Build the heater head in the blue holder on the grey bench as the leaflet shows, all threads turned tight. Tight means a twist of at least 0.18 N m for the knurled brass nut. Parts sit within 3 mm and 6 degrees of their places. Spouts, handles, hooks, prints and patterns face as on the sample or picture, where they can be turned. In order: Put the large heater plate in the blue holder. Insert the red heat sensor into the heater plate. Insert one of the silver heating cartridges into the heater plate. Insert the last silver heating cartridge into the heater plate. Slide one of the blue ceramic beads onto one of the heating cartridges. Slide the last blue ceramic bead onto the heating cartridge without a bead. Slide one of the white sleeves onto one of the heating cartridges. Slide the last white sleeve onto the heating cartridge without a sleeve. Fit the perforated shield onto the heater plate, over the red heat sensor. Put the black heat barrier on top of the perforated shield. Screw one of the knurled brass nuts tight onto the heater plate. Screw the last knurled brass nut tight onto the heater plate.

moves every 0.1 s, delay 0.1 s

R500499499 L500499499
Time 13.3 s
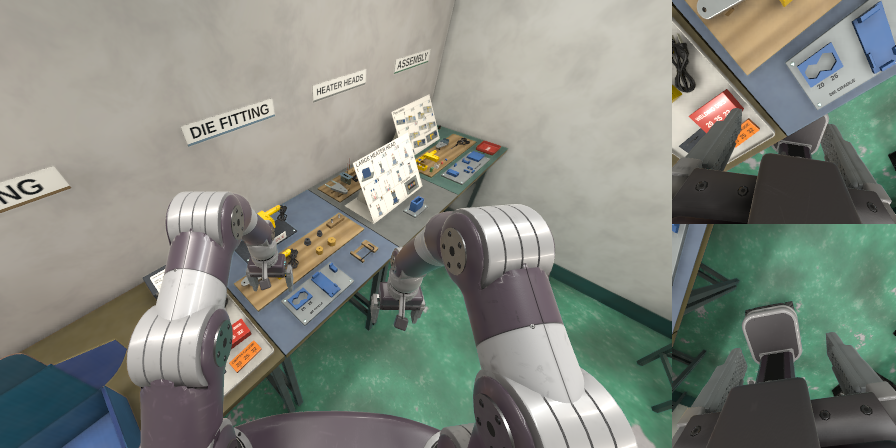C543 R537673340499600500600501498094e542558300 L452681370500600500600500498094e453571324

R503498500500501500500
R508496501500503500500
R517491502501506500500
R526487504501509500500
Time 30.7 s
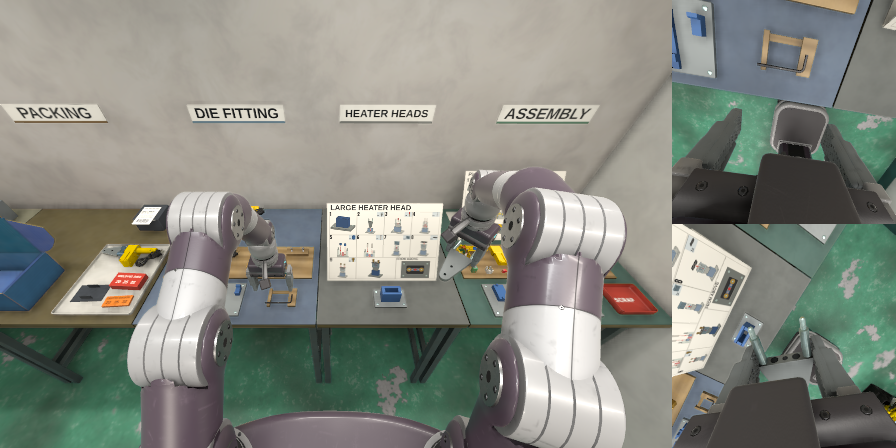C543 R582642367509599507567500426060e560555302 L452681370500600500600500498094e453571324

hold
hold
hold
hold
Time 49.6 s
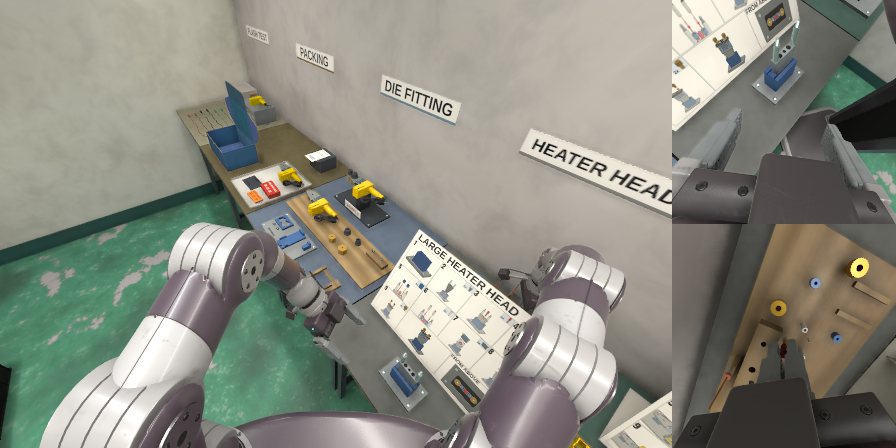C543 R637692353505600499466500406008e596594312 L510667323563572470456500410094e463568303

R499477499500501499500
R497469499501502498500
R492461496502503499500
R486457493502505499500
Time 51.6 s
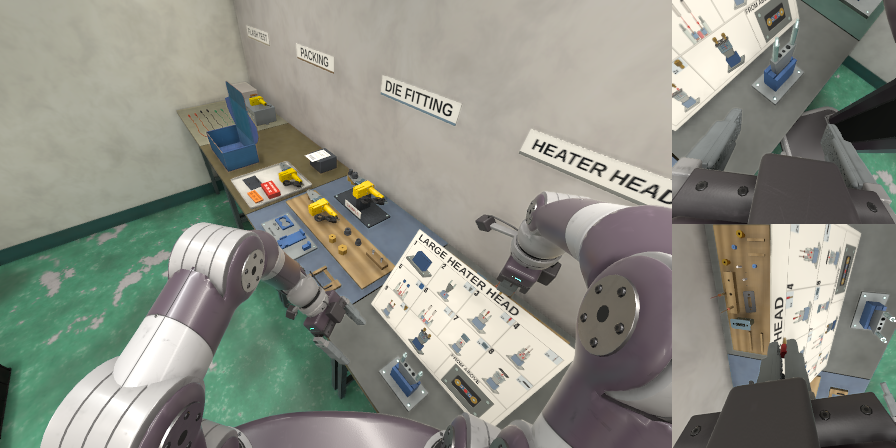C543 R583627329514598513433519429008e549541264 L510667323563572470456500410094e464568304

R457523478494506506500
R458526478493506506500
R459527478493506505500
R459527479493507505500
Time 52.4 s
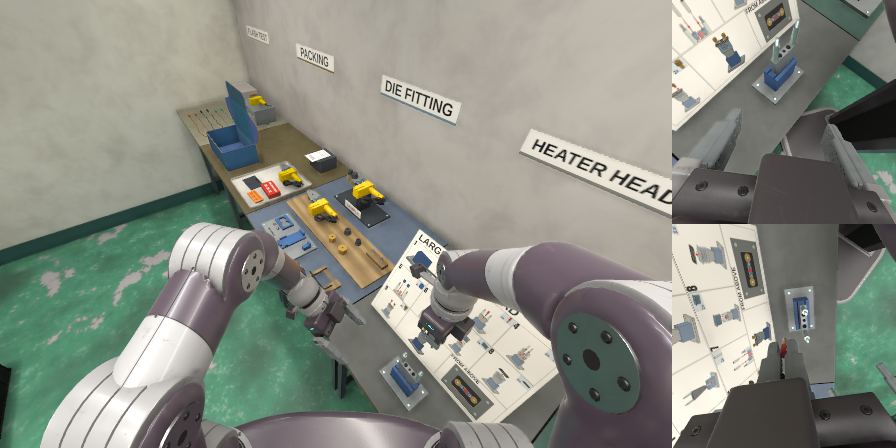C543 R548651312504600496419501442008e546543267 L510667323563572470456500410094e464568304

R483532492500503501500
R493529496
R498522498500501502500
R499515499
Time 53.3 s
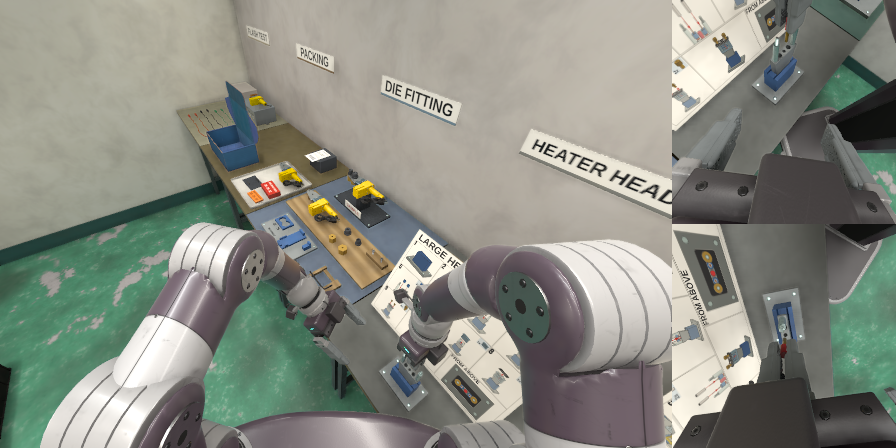C543 R544666310503600495417500445008e545548278 L510667323563572470456500410094e464568304

R498508500502500501500
R498509500502500501500e499503510
R499508500502500501500e499501512 Le500499500
R499507500
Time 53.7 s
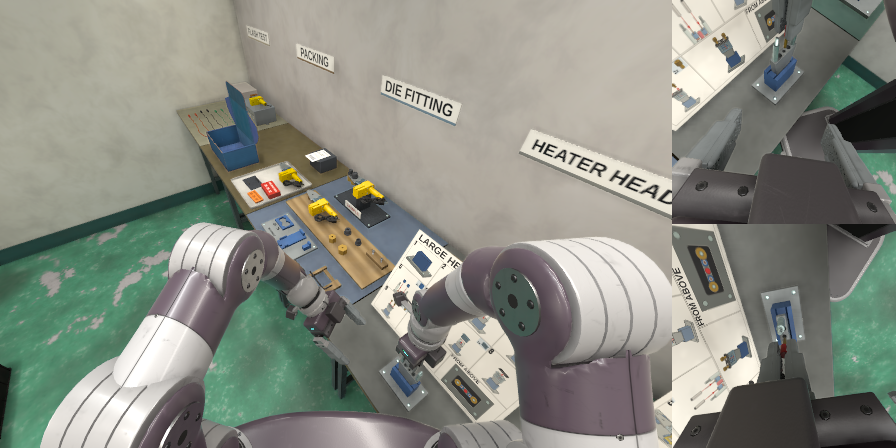C543 R543670310502600497417500445008e545550282 L510668323563572470456500410094e464569304

R499507500
R499509499
R499512499
R499510499
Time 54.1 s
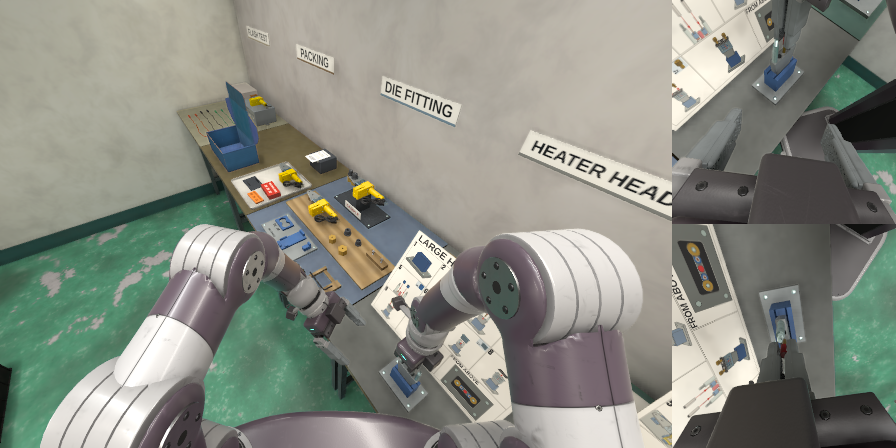C543 R543675310502600498417500445008e544553286 L510668323563572470456500410094e464569304

R500507499
hold
hold
hold
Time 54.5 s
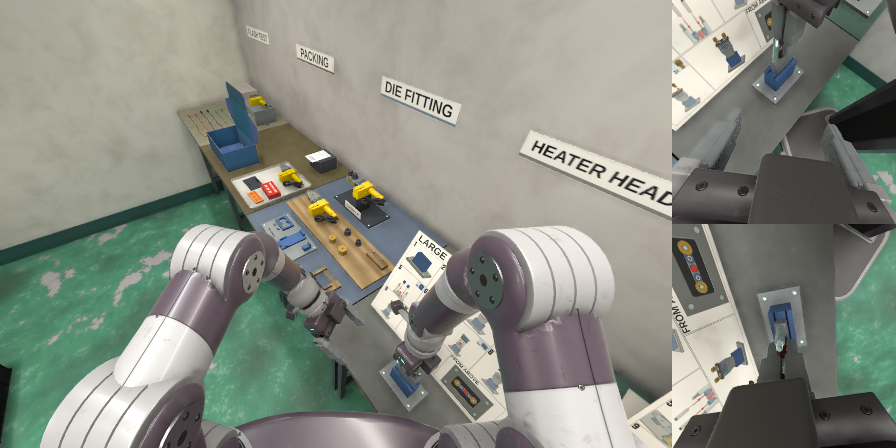C543 R543677310502600498417500445008e544554288 L510668323563572470456500410094e464569304

hold
R499500499500500500508
hold
R500498499
R500493499
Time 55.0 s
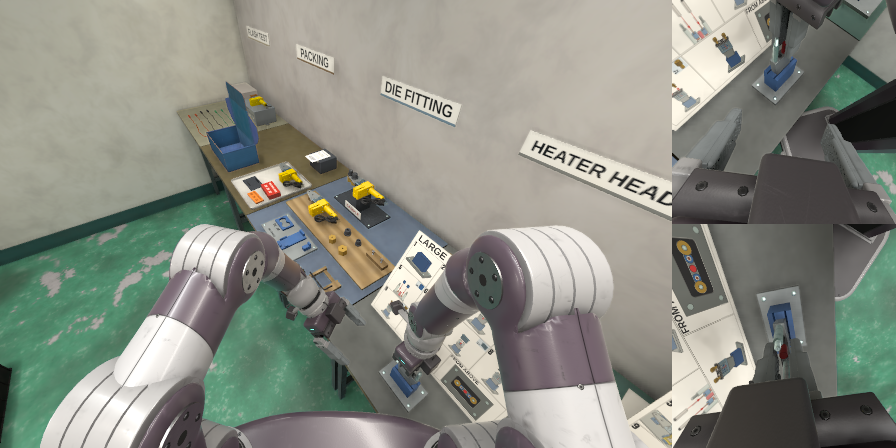C543 R543677310502600498417500445016e544554287 L510668323563572470456500410094e464569304

R500486499
R500478500
R501472500
R506469502500496500500
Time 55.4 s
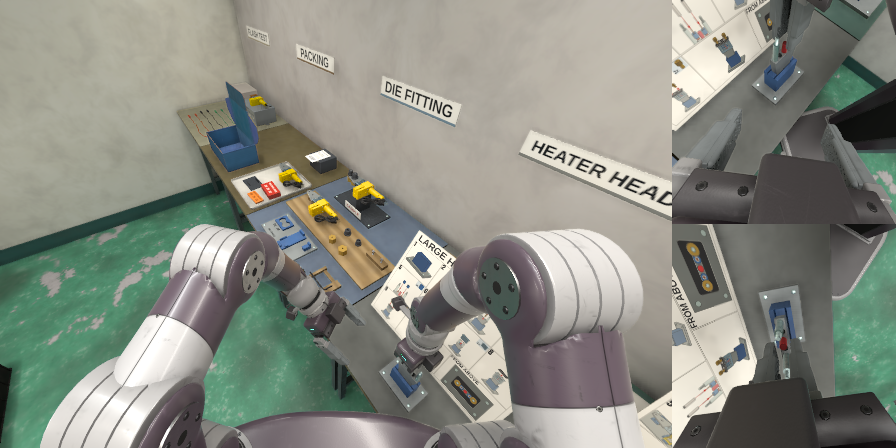C543 R543670310501600498417500445016e545549279 L510668323563572470456500410094e464569304

R514468507500492499503
R523467514499488498500
R531467519499485498500
R535469522500484498500
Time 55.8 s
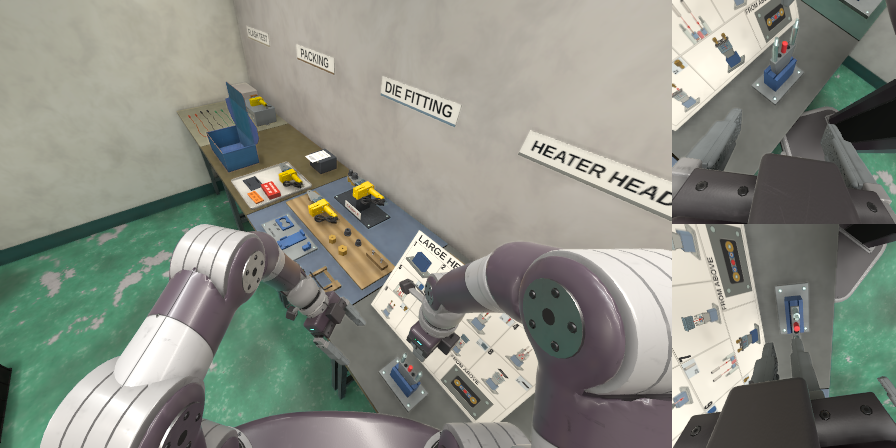C543 R551656315502600499426501433019e548544272 L510668323563572470456501410094e464569304

R538471523500484497500
R538472523500484497500
R539472525502484496503
R539473525503484495500
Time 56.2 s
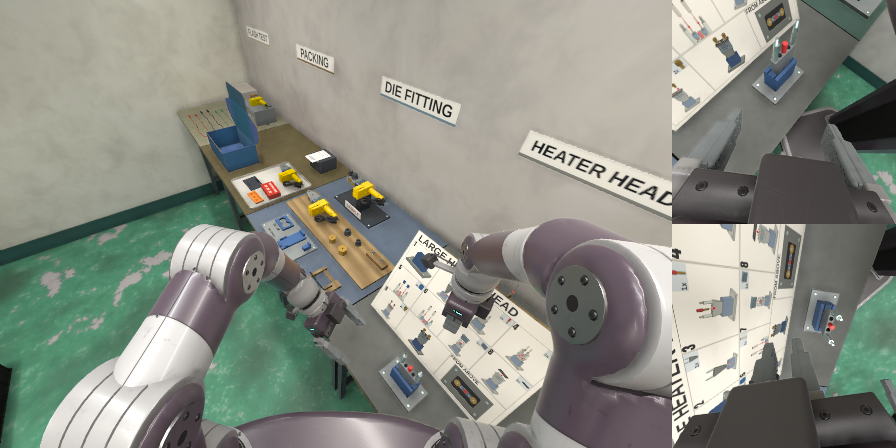C543 R567643325505600501444503417019e551542272 L510668323563572470456500410094e464569304

R539473525504484494500
R539475525505485494500
R540477526505485493500
R543482528504484493500
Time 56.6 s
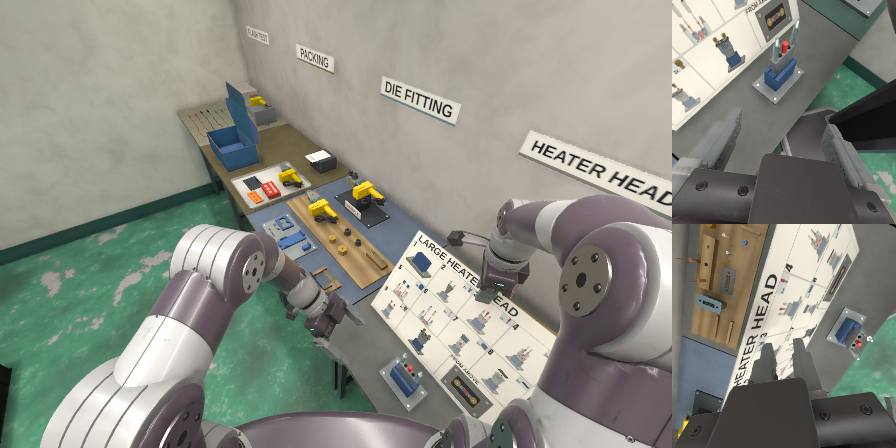C543 R584632337511599509466513407022e554542276 L510668323563572470456501410094e464569304

R543489528502484494503
R543498528500485494500
R543507527499485494500
R541517526498484495500
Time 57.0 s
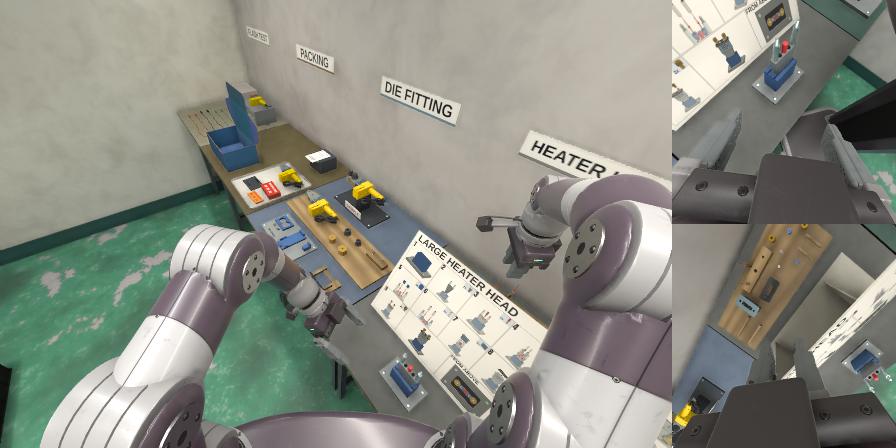C543 R603629349516598514490516402025e563546287 L510668323563572470456501410094e464569304

R537527523497484496503
R532534520497484497500
R528538517496484498500
R525541516496484498500
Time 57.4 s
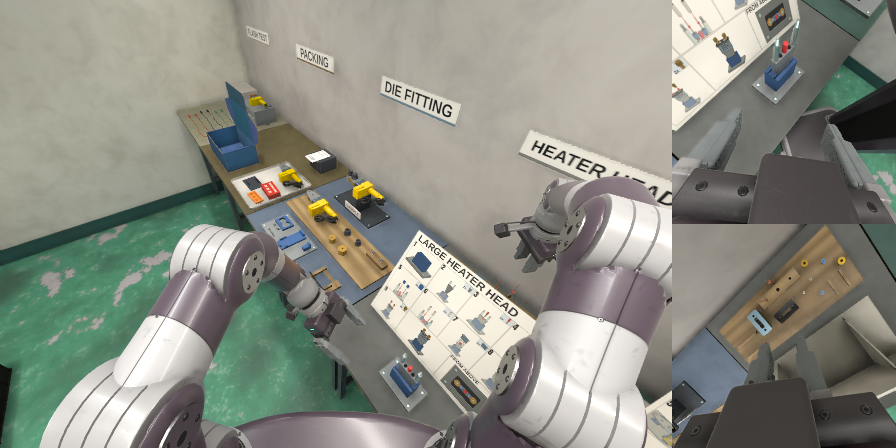C543 R619642359517598513514511402028e575558300 L510668323563572470456500410094e464569303

R524543515496484498500
R523544514496484499500
R522543514497484499500
R520540514498486499500
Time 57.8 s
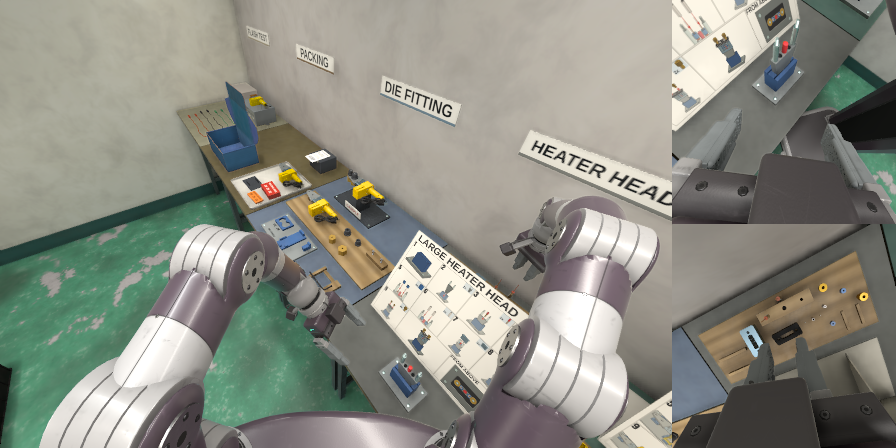C543 R629661365514598510538504407028e585574311 L510668323563572470456500410094e463569303

R518536512499487499500
R513525508499491499500
R507515504498494500500
R502507501
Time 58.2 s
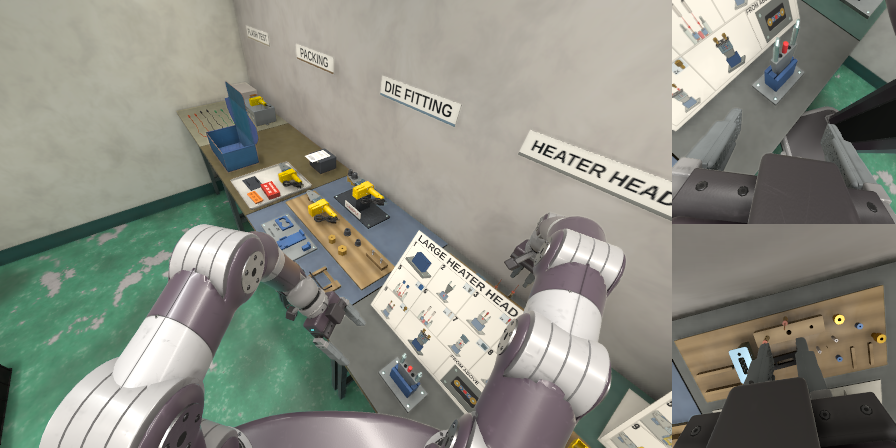C543 R636674370513599509552501415028e591588315 L510668323563572470456500410094e463569303

hold
hold
hold
R500504498500500500495
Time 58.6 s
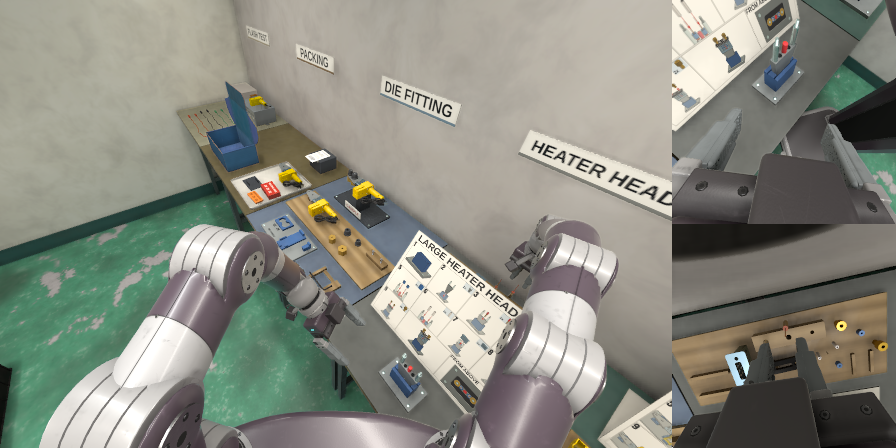C543 R637675370513599509554500416028e591588316 L510668323563572470456500410094e463569303

R500510498500500500491
R499513498500500499500
R499513498
R499511499
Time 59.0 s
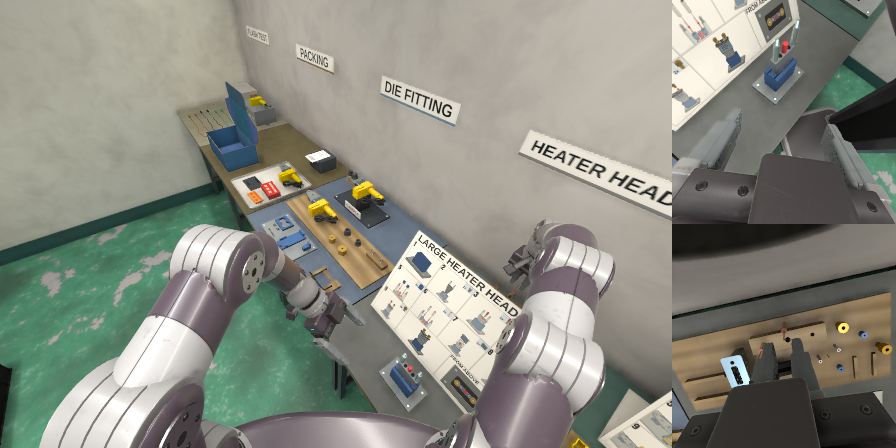C543 R637680370513599508554500416019e591591316 L510668323563572470456500410094e463569303

R499509499
R499505499
R499501499500500500497
hold
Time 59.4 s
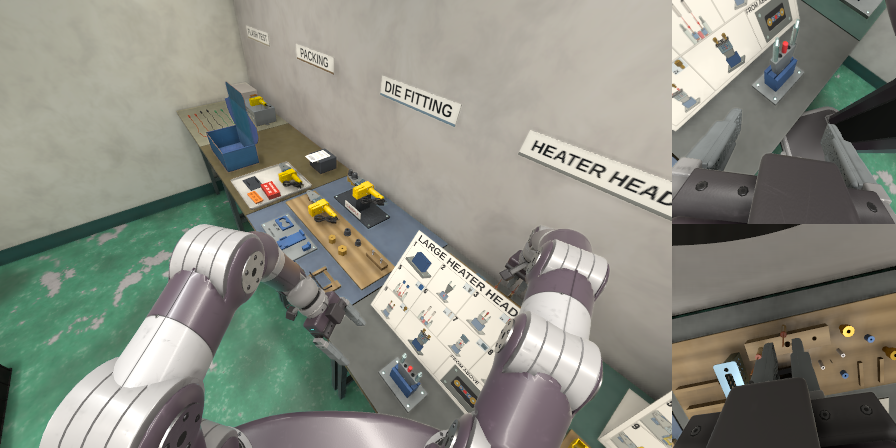C543 R637684370513599508554500416019e592593317 L510668323563572470456500410094e463569303

R499498499500500500484
hold
hold
hold
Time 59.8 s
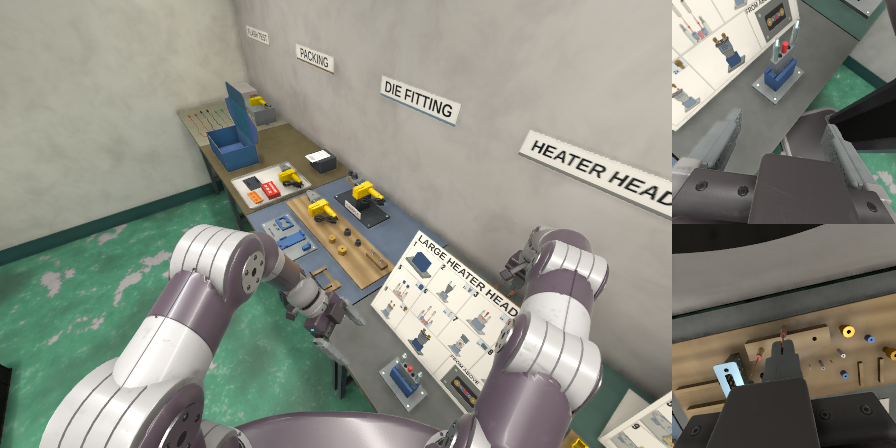C543 R637684370513599508554500416000e592593317 L510668323563572470456500410094e463569303

R499492499
R499484499
R499476499502501499500
R497469498503504498500
